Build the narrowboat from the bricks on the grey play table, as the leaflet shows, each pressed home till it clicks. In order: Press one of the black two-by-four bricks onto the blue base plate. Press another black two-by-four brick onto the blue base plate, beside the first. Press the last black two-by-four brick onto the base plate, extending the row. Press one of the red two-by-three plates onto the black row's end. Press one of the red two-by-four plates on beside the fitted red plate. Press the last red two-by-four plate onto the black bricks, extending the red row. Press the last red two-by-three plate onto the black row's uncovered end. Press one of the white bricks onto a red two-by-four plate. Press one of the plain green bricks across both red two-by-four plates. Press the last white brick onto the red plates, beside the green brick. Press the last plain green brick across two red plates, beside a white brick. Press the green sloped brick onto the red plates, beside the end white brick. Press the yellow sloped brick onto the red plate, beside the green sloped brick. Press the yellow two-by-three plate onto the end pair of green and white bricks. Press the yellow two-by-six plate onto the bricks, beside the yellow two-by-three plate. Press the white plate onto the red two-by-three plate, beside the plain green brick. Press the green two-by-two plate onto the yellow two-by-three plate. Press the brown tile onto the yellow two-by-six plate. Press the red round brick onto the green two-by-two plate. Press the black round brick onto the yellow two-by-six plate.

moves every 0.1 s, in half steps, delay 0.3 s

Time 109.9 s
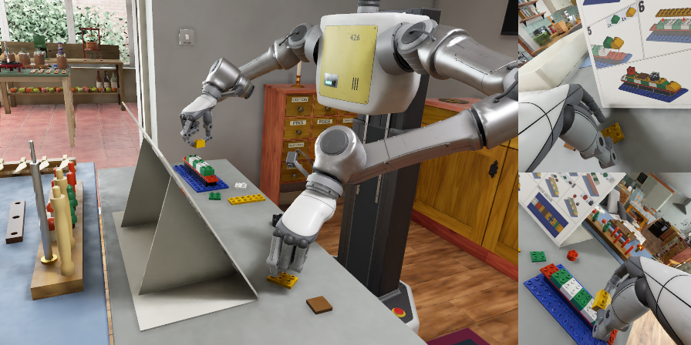C519 R458581538500600500423500436014t516529622i519571623m507548568r489547560e469549639 L517598401487599507550500586015t516472623i517426624m506453580r489457571e623522411

R491528513
R499518501501502501500
R504510498
R504504498
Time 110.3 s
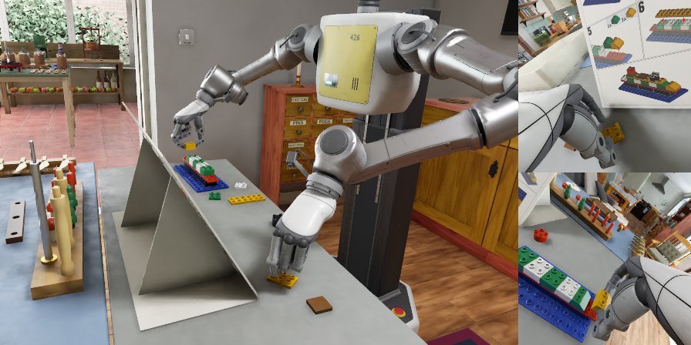C519 R451587550500600500412500452014t516529622i519571623m507548568r489547560e475550648 L517598401487599507550500586015t516472623i517426624m506453580r489457571e623522411

hold
hold
R505510494499504501500t502518495i502482493
R506516490499508501500t502519494i502482492
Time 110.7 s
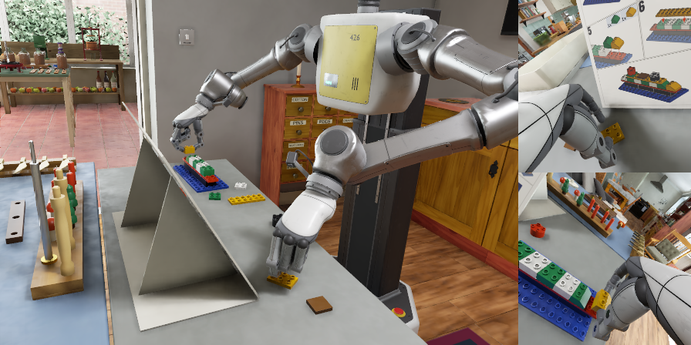C519 R450590551500600501412500453014t516529622i519571623m507548568r489547560e475551649 L517598401487599507550500586015t516472623i517426624m506453580r489457571e623522411

R507518493t503519494
R504514496t503519494
R504510498t502519494
R503506497t502519494
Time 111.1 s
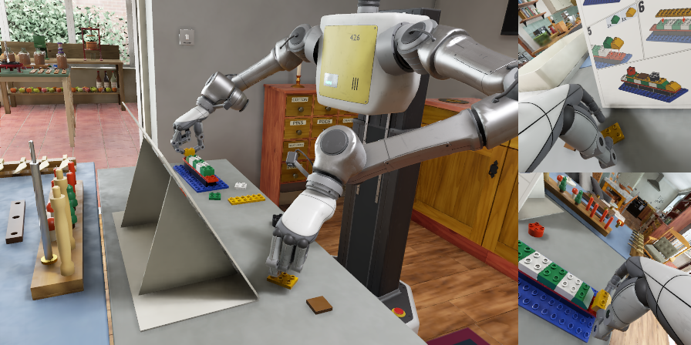C519 R450592550499600500410499456014t516529622i518571623m507548568r489547560e476553647 L517598401487599507550500586015t516472623i517426624m506453580r489457571e623522411

R503504497
R503506497
R503510500e504490520
R503514500
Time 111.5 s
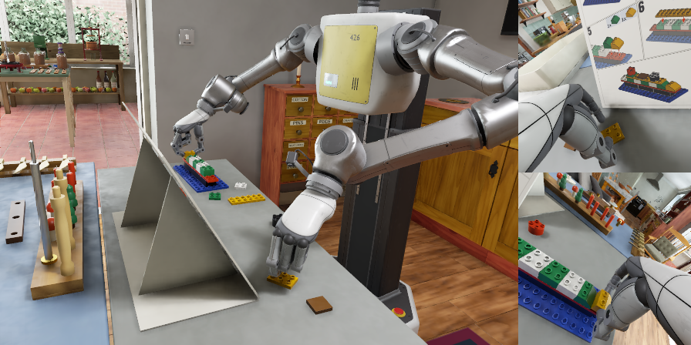C519 R451594550499600500410499456014t516529622i518571623m507548568r489547560e477555647 L517598401487599507550500586015t516472623i517426624m506453580r489457571e623522411

R504520501
R504526501
R504522501
Rt501519495i503481492
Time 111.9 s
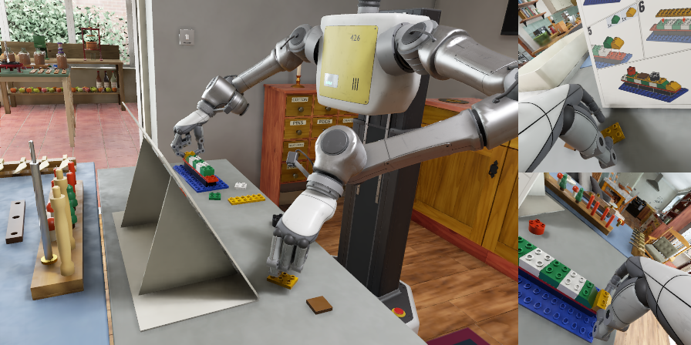C519 R451595549499600500410499456014t516529621i518571623m507548568r489547560e477554647 L517598401487599507550500586015t516472623i517426624m506453580r489457571e623522411

R504510501t501519496
R503500500t501514497i503486495
R503498500t500505499i501495499
R503498500t500500499i500501500
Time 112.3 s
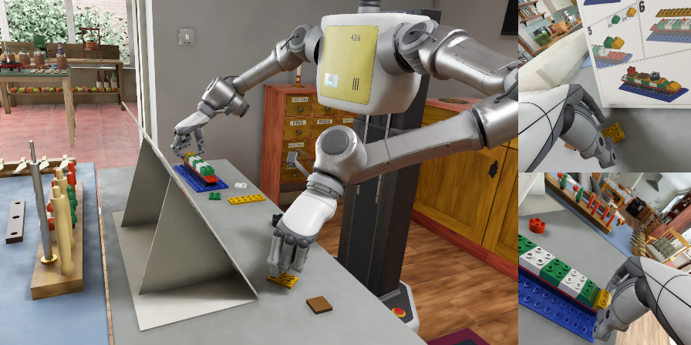C519 R451595549499600499410499456014t516529621i518571622m507548568r489547560e477555647 L517598401487599507550500586015t516472623i517426624m506453580r489457571e623522411

R503498500t500499499
R504496498
R503494497t500499500i500500499
R503492497t500498500i500503500
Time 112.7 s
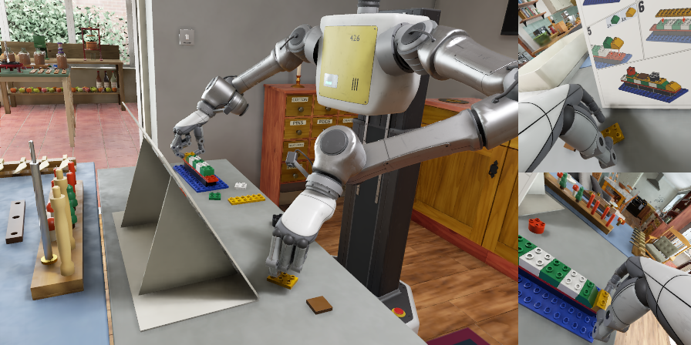C519 R451595550499600500410499456016t516528621i518572623m507548568r489547560e477555647 L517598401487599507550500586015t516472623i517426624m506453580r489457571e623522411

R501486499t499494500i499508500m500499504r500499503
R503482500t499494501m500498507r500497506
R504488498t499496501m500498508r500497507
R504496498t500499501m500500507r500498507
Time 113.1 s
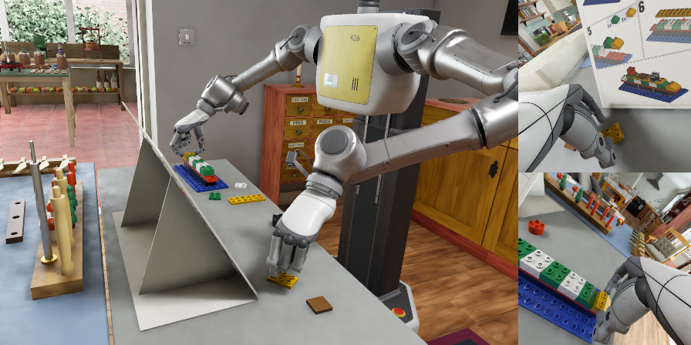C519 R451593550499600500410499456020t516525621i518574623m507548568r489547560e477554647 L517598401487599507550500586015t516472623i517426624m506453580r489457571e623522411

Ri500500501m500501505
Rr500500503
L501504499
Rm500500501 L501516499
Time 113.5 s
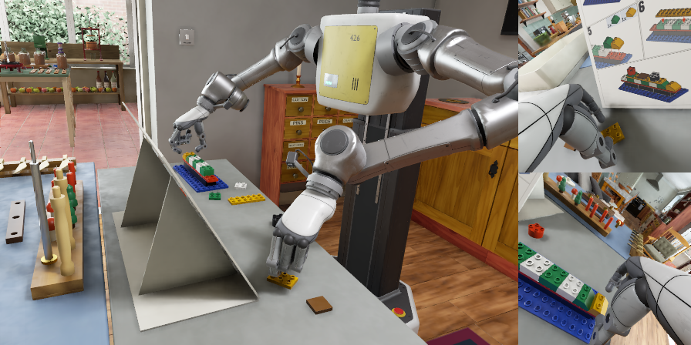C519 R451591550499600500410499456027t515521622i517581623m507546578r489543569e476553647 L517598401487599507550500586015t516472623i517426624m506453580r489457571e623522411

L503528500t500497500i500502500
L503526500t501494500i501506500
hold
Lt501494500i501506500
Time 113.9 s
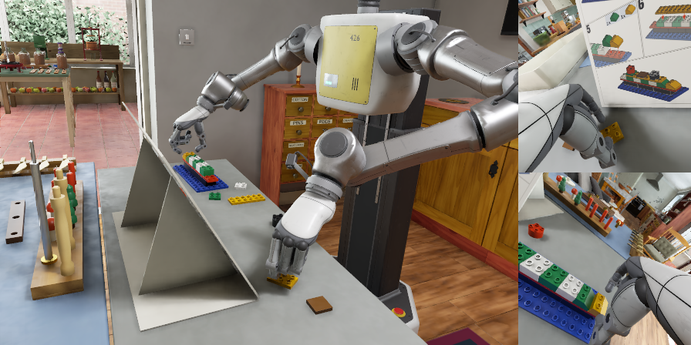C519 R451591550499600500410499456027t515521622i517580624m507547580r489543571e476553647 L517600401487599507550500586015t516471623i517426624m506453580r489457571e623523411

Lt501494500i500506500
Lt500497499i500503499
L503504497t501494497i501506496m500500499r500500498
Lt501494497m500500497r500500497
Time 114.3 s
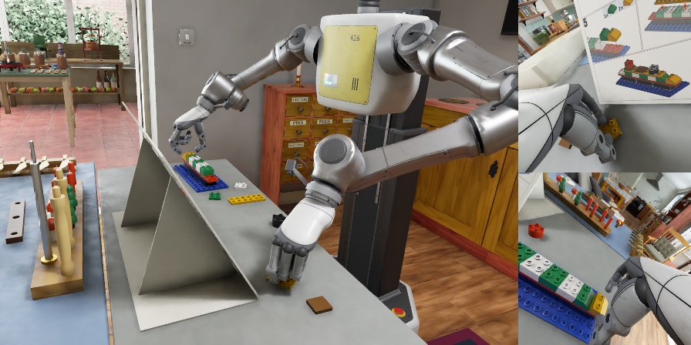C519 R451591550499600500410499456026t515521622i517580624m507547580r489543571e476553647 L517602401487599507550500586007t517466623i518431625m506453580r489457571e623525411

L503504500t501491497i501508497r500500497
R503498500 L501500501t501490497i501509497m500500497r500500497
R499488504 L501488501t501491498i501508498m500500497r500500497e487490497
R491478510500496500500 L499476504500502500500t501492498m500500497r500500497e487478494
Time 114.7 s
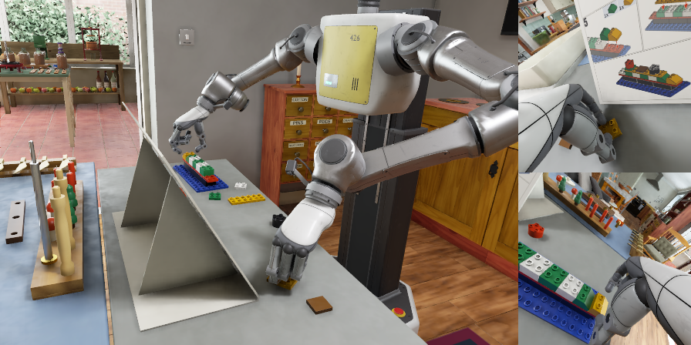C519 R451591550499600500410499456026t515521622i517580624m507547580r489543571e476553647 L517602400487599507550500586007t517466623i518432624m506453578r489457569e623525412

R476470530500490500500 L493468520500504500500t501492498m500500497r500499497
R462466549500482500500 L484468545500506500500m500500497r500499497
R450464565500476500500 L473470570500510500500
R443464573500474500500e524384599 L464474589500512500500t501492497m500499497r500499498
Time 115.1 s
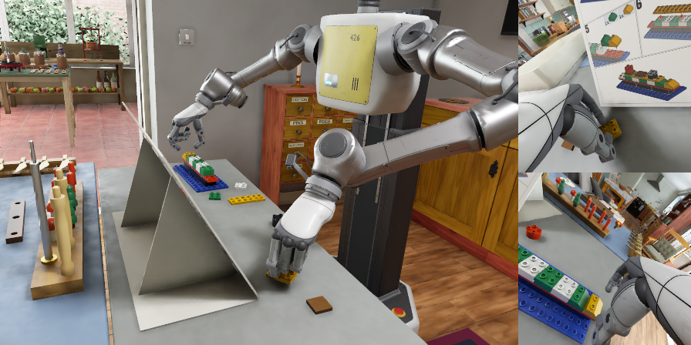C519 R449588551499600500411499454026t515521622i517580624m507547580r489543571e475551648 L516599401487599507551500586007t517465623i518431625m506453574r489457565e623522411

R443468570500476500500 L460480596500514500500
R450472562500480500500 L459484600500514500500
R463478545499484499500 L459486603501514501500t501491497i502510496m500499499r500499499e421528505
R476484530500490500500 L459488603501514501500t501492497e413526508
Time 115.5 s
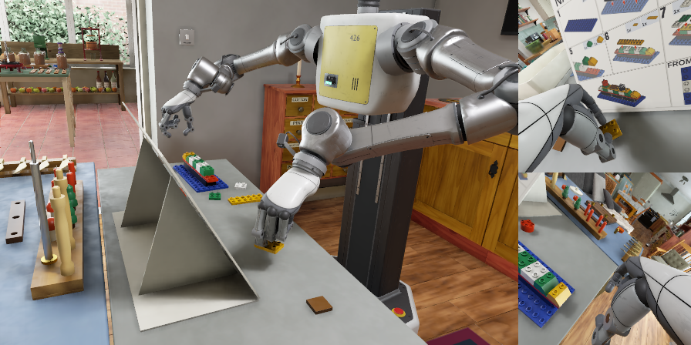C519 R438581566499600500420500440026t515521622i517580624m507547580r489543571e477533664 L510592417488599508557500582007t517465623i518431625m507452570r489455562e619522411

R490492515500494500500 L458488602500514500500t501492497e406530513
L458490602501514499500t501490497m500500499e400534519
L458492604503516500500t500492497i501509496e398534524
L458492604501516501500t500492497e393530530
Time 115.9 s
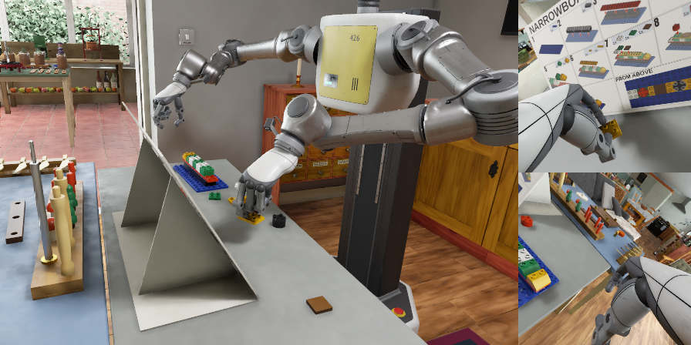C519 R430577574500600500427500432026t515521622i517580624m507547580r489543571e480518673 L501589439488599509565501576007t517465623i518431625m506451569r489454561e607527411

L459494603500514500500t501491497i502510496e389532538
L459494603500514500500t501491497i502509496e386528543
L458494604503514500500t501490497i502510496r500499499e387524549
L458496604503516500500t500492497i501509496e389522556
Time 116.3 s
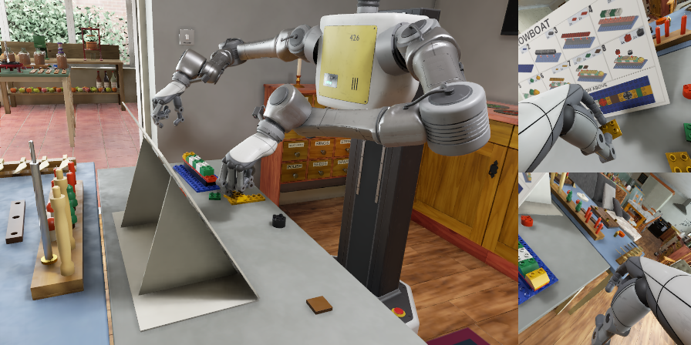C519 R430576575500600500427500431026t515521622i517580624m507547580r489543571e480517673 L492587461490599510573501568007t517465623i518432625m507451568r489454561e591533415

L459496603500516500500t500490497i501510496e389518562
L458496602499514501500t500492497i501509496e391514569
L459498603501514501500t500492498e394512574
L461498601501514501500t501491497i502510496e401510578
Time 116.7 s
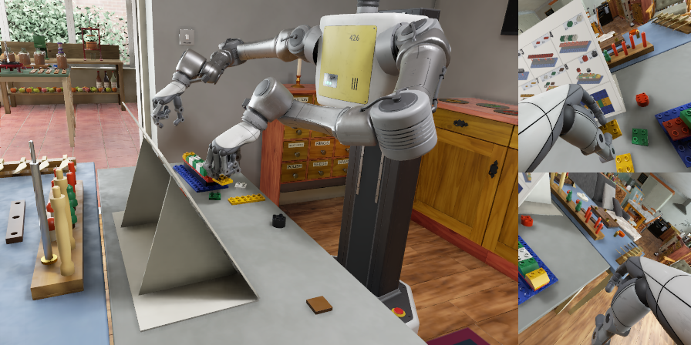C519 R430576575500600500427500431026t515521622i517580624m507547580r489543571e480517673 L482586483491599512580500560007t517465623i518432625m507451568r489453560e572538423

L463500596500514500500t501490496i502511495e407508581
L467502583500512500500t500492497i501508496e419504576
L478506558501508501500t500491497i501510496e440502559
L488506535501504501500t501490497i502511496
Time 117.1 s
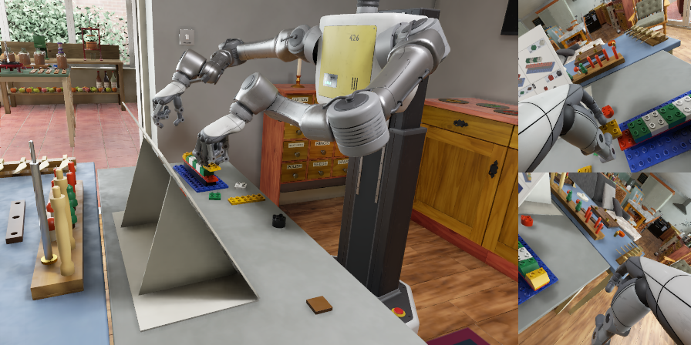C519 R430576575500600500427500431026t515521622i517580624m507547580r489543571e480517673 L473585505493599512586500552007t517465623i518432625m507451568r489453560e555541434

L497506513t501491497i502510496
Lt500492497i501508496
L503504500t500492497r500501501
L503502500t500492497
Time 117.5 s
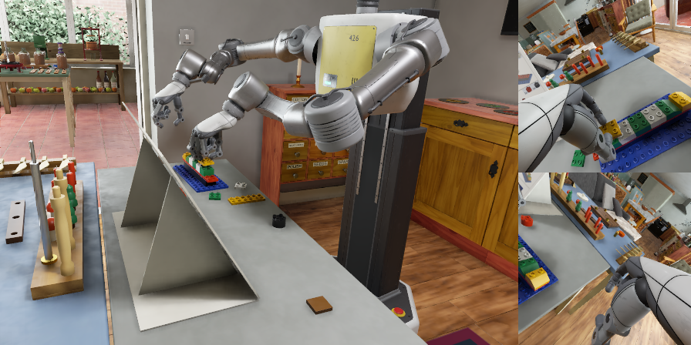C519 R430576575500600500427500431026t515521622i517580624m507547580r489543571e480517673 L469586516493599513588500547007t517466623i518432625m507451568r489453560e545541443

Lt500492498
Lt500492498m500500501
Lt500492498
Lt500492497
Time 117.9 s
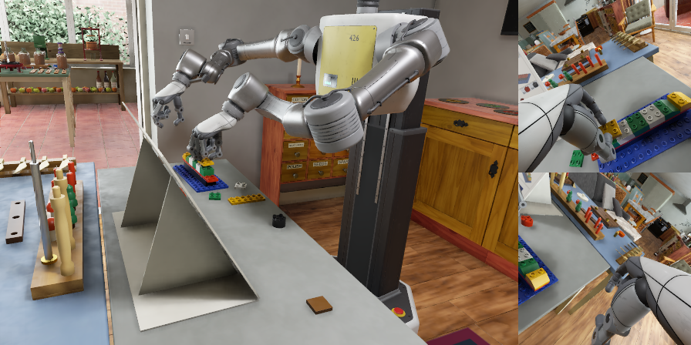C519 R430576575500600500427500431026t515521622i517580624m507547580r489543571e480517673 L469586516493599513588500548008t517466623i518432624m507451568r489454561e545542444

Lt500492497
L503500497t500492497
Lt500492497
Lt500492497
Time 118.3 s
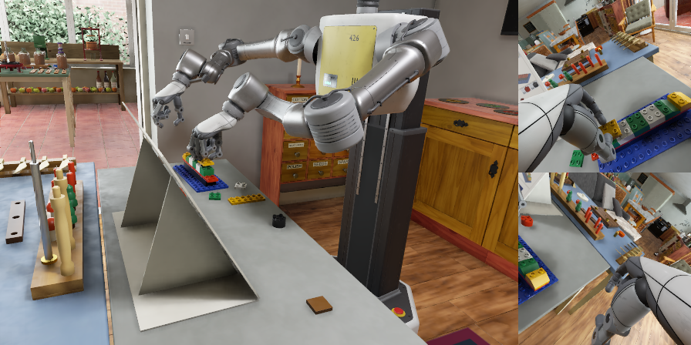C519 R430576575500600500427500431026t515521622i517580624m507547580r489543571e480517673 L469586516493599513588500548008t517466623i518432624m506451569r489454561e545542444

Lt500492497
Lt500492497
L503504500500500503500t500492497
L504508501502500507500t500492497
L506510502503500508500t500492497
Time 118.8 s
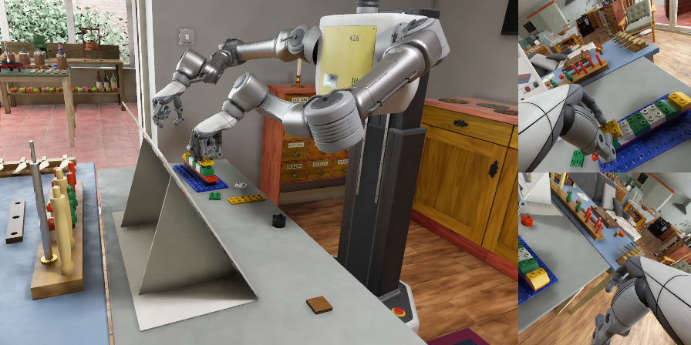C519 R430576575500600500427500431026t515521622i517580624m507547580r489543571e480517673 L469586516493599513588500548008t517466623i518432624m506451569r489454561e545542444

L504510501t500491497
L503508500500500503500t500491497
L503508500t500492497
L503510500t500492497
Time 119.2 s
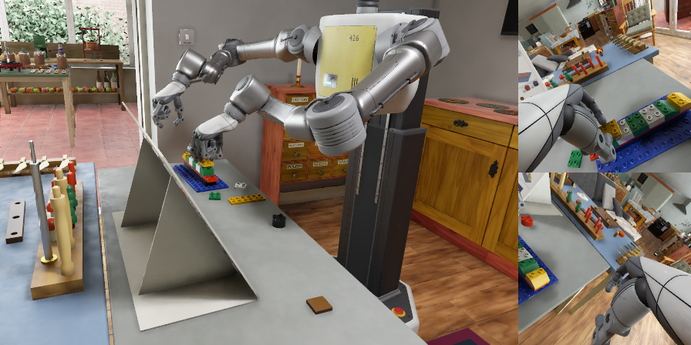C519 R430576575500600500427500431026t515521622i517580624m507547580r489543571e480517673 L469587517490598514588502548008t517466623i518432624m506451569r489454561e547544443

L503514500t500492497
L506522500t500495499i501504499
L506530500t500500501i500500501
L506532500i500500501
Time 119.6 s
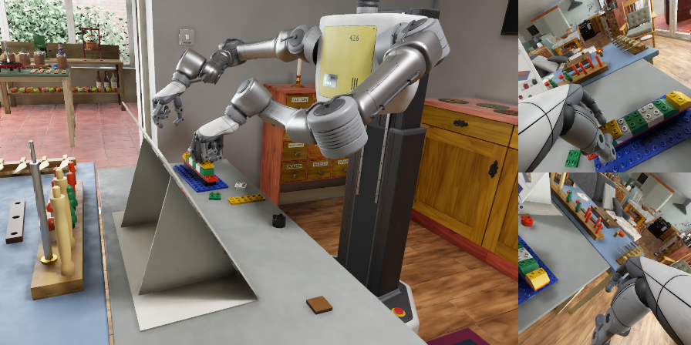C519 R430576575500600500427500431026t515521622i517580624m507547580r489543571e480517673 L469588517488598514588504548008t517466623i518432624m506451569r489454561e547545444

Lt500502501i500499501
L503518500
L501504499
L501496499t499508502i499494501m500500501r500500501
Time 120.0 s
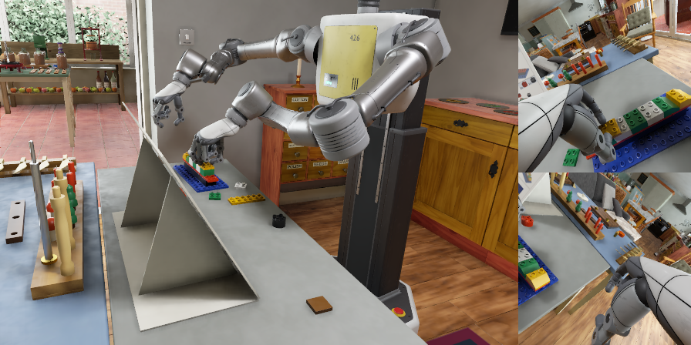C519 R430576575500600500427500431026t515521622i517580624m507547580r489543571e480517673 L469590517488598514588504548008t517466622i518431623m506451569r489454561e548546444

L501494499t499508501m500501505r500502505
L504494498t499507501i499496500m500500506r500502507
L504494498t500502500i500501500m500500506r500502507e477488517
L501490499t500499499m500501506r500501505
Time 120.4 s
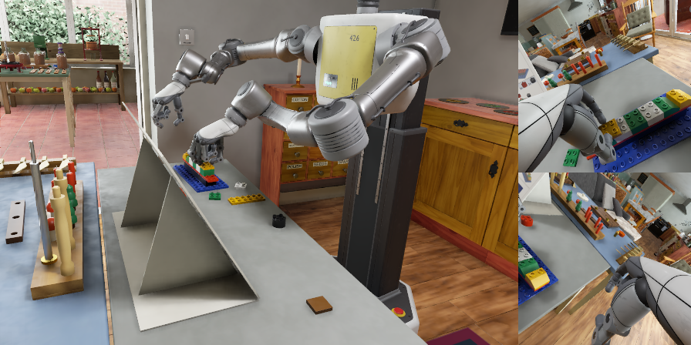C519 R430577575500600500427500431026t515521622i517580624m507547580r489543571e480517673 L469590517489598514588503548011t517468622i518429624m506451569r489454561e548546444

L501484499t500498499
L501486499m500501503
Lt500499500r500500501
L504500498t500499500
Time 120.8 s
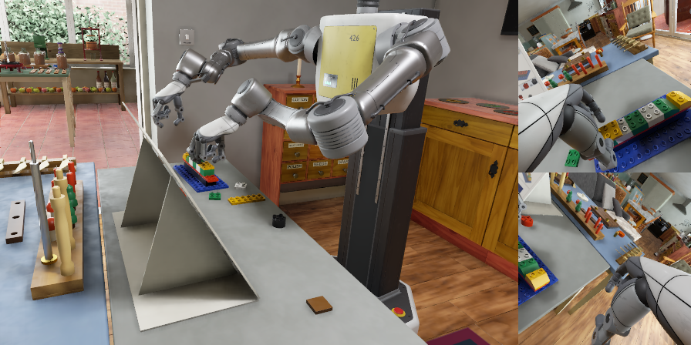C519 R430576575500600500427500431026t515521622i517580624m507547580r489543571e480517673 L469588517489598514588503547018t516473623i517426624m506452577r489457570e547544444

hold
hold
R513504485500496500500t500503500i500496500 L509496487
R525506472500490500500t501505500i501495500 L517490472499502499500
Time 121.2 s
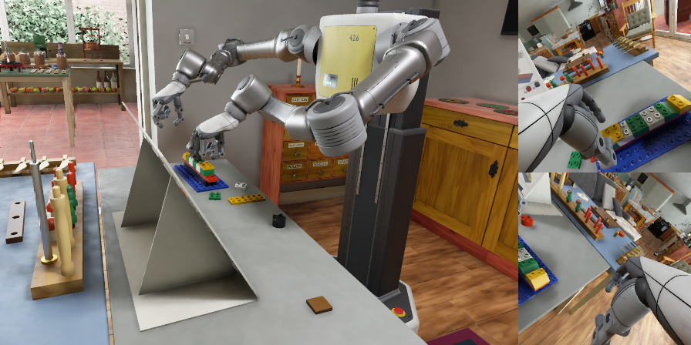C519 R430576575500600500427500431026t515521622i517580624m507547580r489543571e480517673 L469586517489598514588503547015t516472622i518427624m507453580r489457571e547544443

R540510452499482499500i501495500 L532488449
R552512436498474496500t501504500i501496500 L544490429497502497500e530478460
R562514424498470496500t499500500i500499500 L553492413497504497500e545472449
R567512418497468497500t500504499i500495498m500500499r500500499 L555492405497504497500e555470447
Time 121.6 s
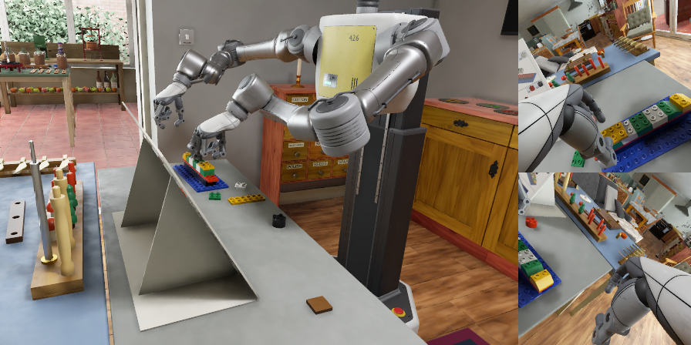C519 R432577572500600500429500429022t515523622i517577624m507547580r489543571e479519672 L470585514489598514588503547015t516472622i518427624m507453580r489457571e548543441

R570514415497466497500t500501500i499499500m499500500r500500501 L557494403497504497500e562468448
R570512415498464496500t500501500i500499500 L557494403496504496500e562462451
R570514415498464496500t500505499i501495499m500500499r500500499 L558494402496504496500e567462455
R569514414498466496500t500501500i500501500m500500501r500500499 L559494403496502496500e570462460
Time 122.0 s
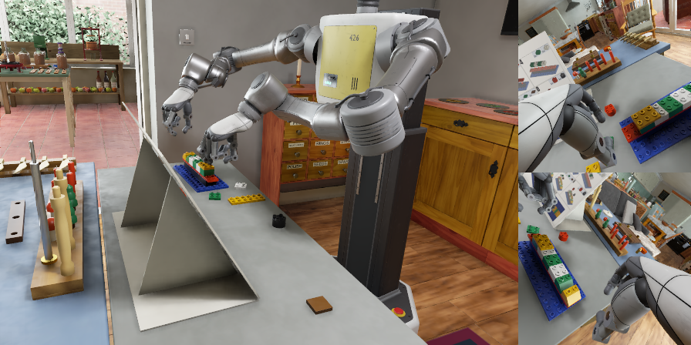C519 R444579558502600499445500416017t516527622i518573623m507547580r489543571e475527664 L480583497491599512589503545015t516472622i518427624m507453580r489457571e563538428

R569514414498466493500m500500501r500500501 L559494403497504497500e573458466
R570512415498466493500i499503501r500500501 L558494405497504497500e575454470
R570514415498466496500 L558496402496504496500e572452476
R567514415498466496500 L558494402e573448482
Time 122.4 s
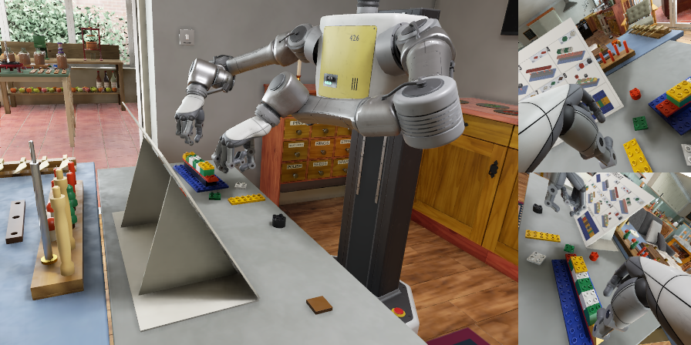C519 R458582540505600499468500405012t516530621i518570623m507547579r489543570e468535650 L492581477493599509590502543015t516472622i518427624m507453580r489457571e583530416

R569516417498466496500 L559496403497502497500
R569516417498466496500 L559496403497504497500
R569518417500466494500 L558496405496504496500
R567520415501466496500 L557496403494504498500
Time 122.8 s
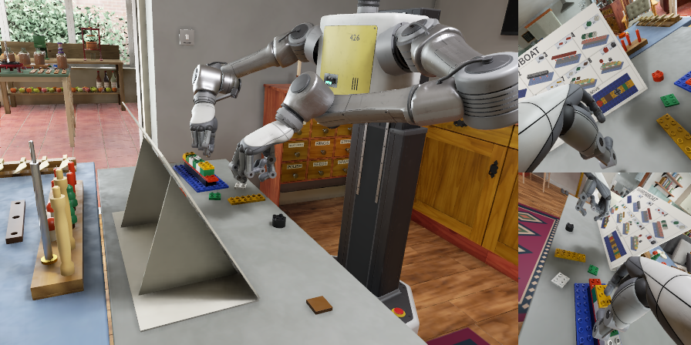C519 R472585522509600500493501400015t516529622i517573624m507547580r489543572e463541632 L504579457496600506592501540015t516472622i518427624m507453580r489457571e604519410

R567524415500466497500 L558496402
R566528420500468497500 L559496403497502497500e551446508
R557530433500472497500 L554494412497502497500e540450509
R544532448500478497500 L547496424496504499500e526464510
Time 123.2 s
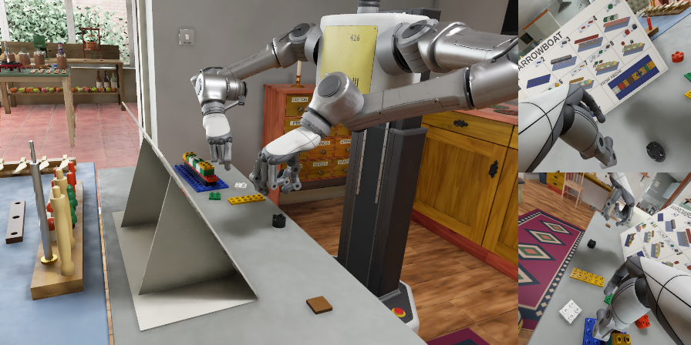C519 R486588505512599503518501402015t516529622i517573624m507547580r489543572e461545611 L516578437498600503593501537015t516472622i518427624m507453580r489457571e623507409

R526532467500488497500 L535498443
R513530485499496499500 L525500460499502499500
R505518497 L514500481499500499500
hold
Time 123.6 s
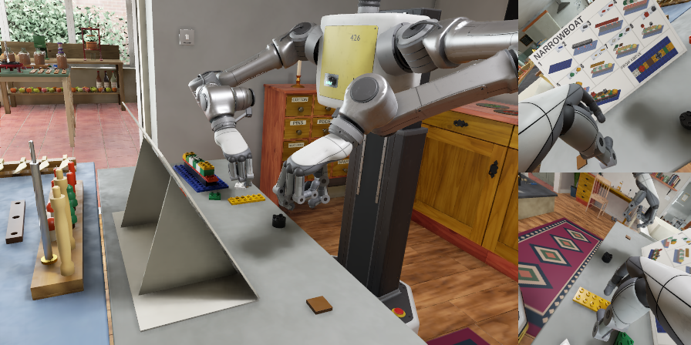C519 R497594490513599506538501408015t516529622i517573624m507547580r489543572e462547593 L527577418499600501594500535015t516472622i518427624m507453580r489457571e635496412

hold
hold
hold
hold
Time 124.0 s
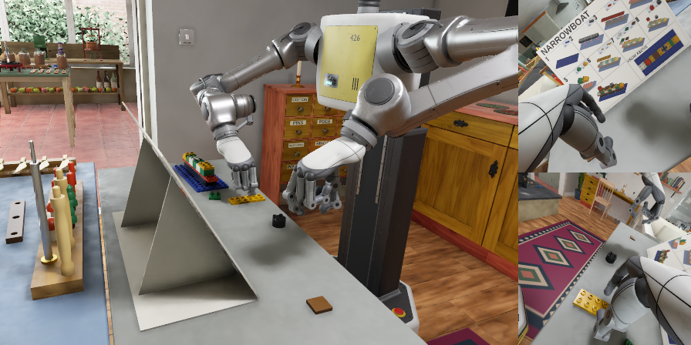C519 R499598489514599506540500408015t516529622i517573624m507547580r489543572e464549591 L530576413500600500594500534015t516472622i518427624m507453580r489457571e638494413

hold
L500504500
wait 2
L504502498
hold
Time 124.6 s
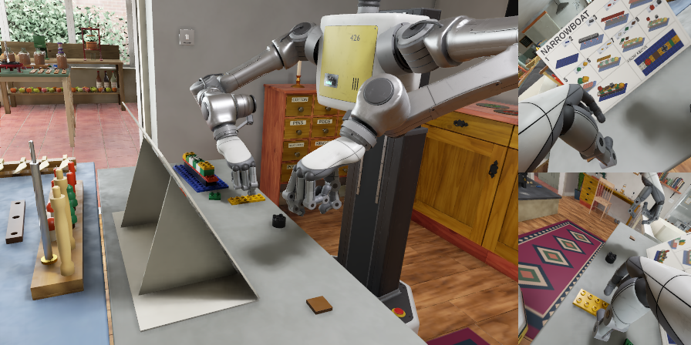C519 R499598489514599506540500408015t516529622i517573624m507547580r489543572e464549591 L530577413500600500594500535015t516472622i518427624m507453580r489457571e638494413

R501510499
R501526499
R501530499t500503501i500496500
R501518499t501504501i501495500
R503508500t501504500i501495500
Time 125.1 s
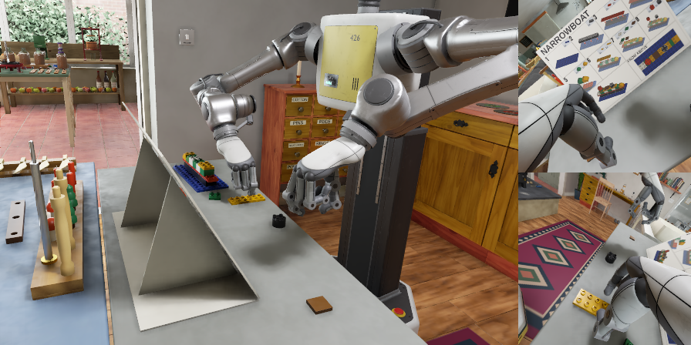C519 R499599489514599506540500408015t516529622i517573624m507547580r489543572e464550591 L530577413500600500594500535015t516472622i518427624m507453580r489457571e638494413

Rt501505500i500499500
Rt500501499i500499499
Rt501505498i501494497m500500499r500500499
Rt501509497i502489495m500500496r500500497
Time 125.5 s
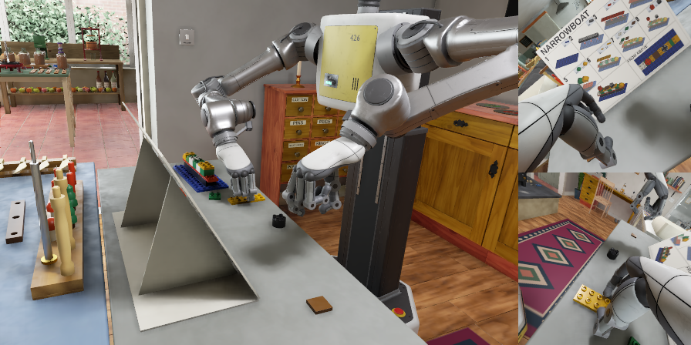C519 R499603488514599506540500408010t517532622i518570624m507547580r489543572e465552591 L530577413500600500594500535015t516472622i518427624m507453580r489457571e638494413

Rt501512497i502487495r500500497
R503502500500498500500t501512497m500500497r500500497
Rt501512497m500500497r500500497
Rt501512496m500500497r500500497
Rt501512496i502486494m500500497r500500497
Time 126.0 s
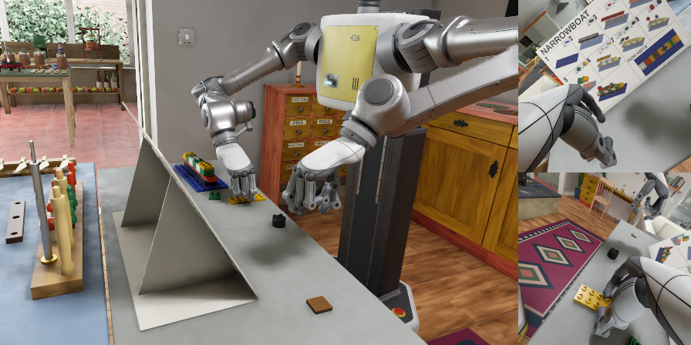C519 R499603488514599506540500408009t517533622i518570624m507547577r489543569e465552591 L530577413500600500594500535015t516472622i518427624m507453580r489457571e638494413

R503494500t501512496m500500497r500501497 L499504507
R503478500t501512496m500500497r500501497 L494506522501504501500
R497460503500506500500t501510497i502490496m500500497r500501497 L487510545503506500500
R491448510500512500500t500507498i501494498m500501497 L478512566503510500500
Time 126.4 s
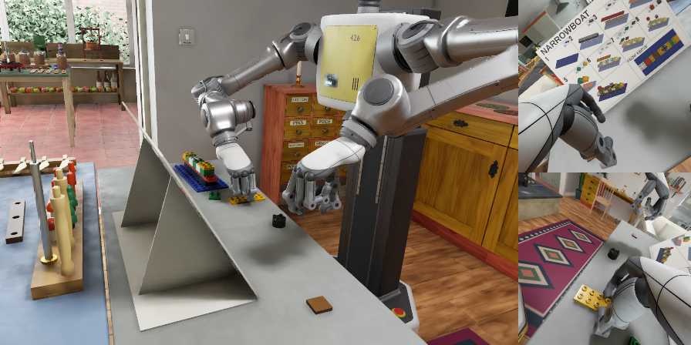C519 R499603489514599506541500409009t517533622i518569624m507547573r489544565e465551591 L530577413500600500594500535015t516472622i518427624m507453580r489457571e638494413

R484446521500520500500t500504499i500497499r500501498 L471514587504512501500
R476450530501528501500t500504499i501496498m500501499r500502499 L466516598504514501500
R471458536501534501500t500505499i501494498 L465516603504514501500e425552485
R468468539500538500500t500506498i501493497 L465516603504514501500e420554488
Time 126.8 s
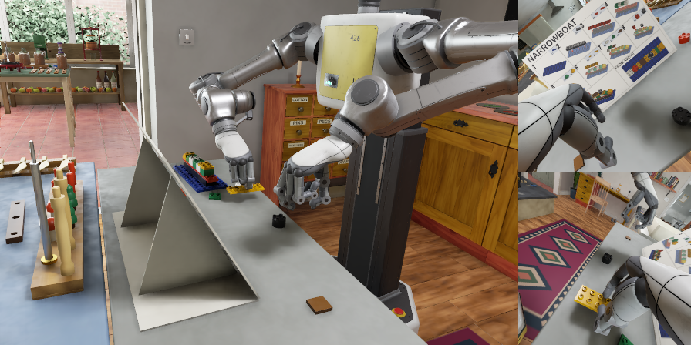C519 R497594490514599505535500406005t517535622i518567623m507548569r489545561e463548593 L526578424500600501596500529015t516472622i518427624m507453580r489457571e635497412

R467476540500540500500t500508498i501492497 L465516605506514502500e414556491
R467480540500540500500t501509497i502492496 L465516605506514502500
R468484542501538499500t501510496i502490495 L465516603504514501500
R467488540503538500500t501510496 L465516603504514501500
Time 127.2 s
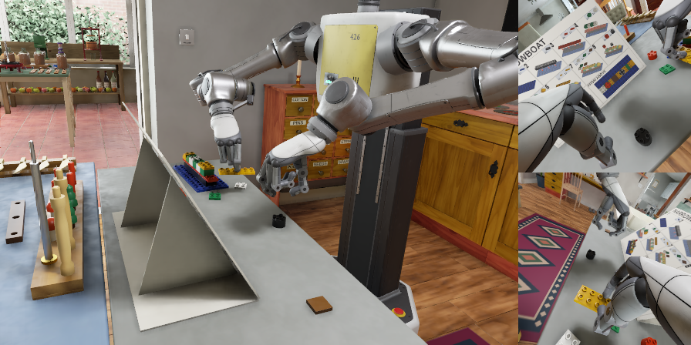C519 R490585498515599501510500401006t517535622i518566623m507548568r489547560e462547603 L518581446500600504598500520015t516472622i518427624m507453580r489457571e624507410

R468490539501538501500t501512496i502489495 L464516604507514501500
R470492540501540501500t501512496 L465518603507514501500e387560522
R468494542501540501500 L465520603504516501500e381552528
R468496539500538500500 L464520604504516501500
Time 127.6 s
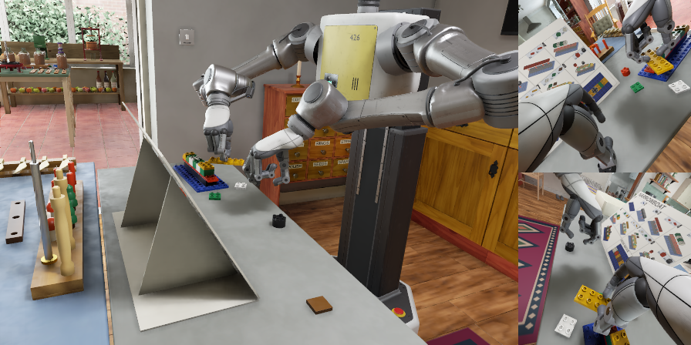C519 R483582506515599497481500402006t517535622i519566623m507548568r489547560e463549614 L510584469499600508600500510015t516472622i518427624m507453580r489457571e609519410

R468498539500538500500 L465524603506514500500
R468500539501538501500 L465526600506514500500
R468500539501540501500 L469530593504512501500
R470504540501540501500 L475534579504510501500e414546555
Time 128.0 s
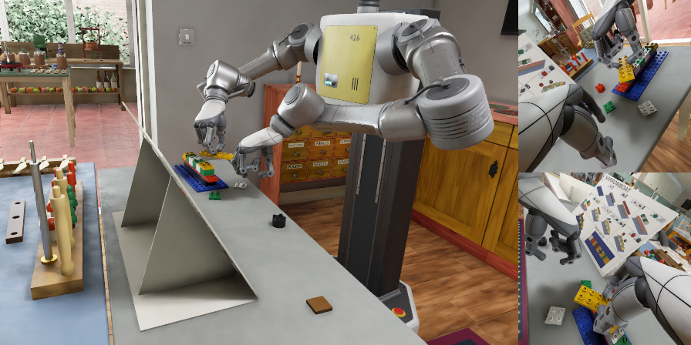C519 R475580515514599493454500411006t517535622i519566623m507548568r489547560e465551623 L502588491501599511600500499015t516472622i518427624m507453580r489457571e590530414

R470506540501538501500 L482536556504508501500
R468508539501538501500 L490534529
R471510536501538501500 L499526510
R474512533501534501500
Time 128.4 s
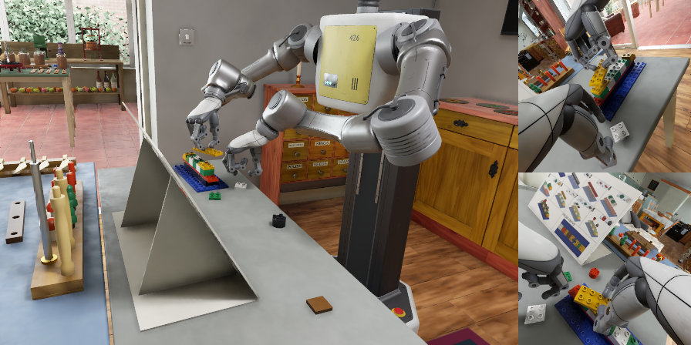C519 R468580524511599489431500428006t517535622i519566623m507548568r489547560e469554629 L495594509502599514600499490015t516472622i518427624m507453580r489457571e574541423

R480518525501526501500 L501504499
R488522516501516501500t501510497i501490496m500501499
R496520507501508501500t501509497i501491496
R500512500t501505498i501495498
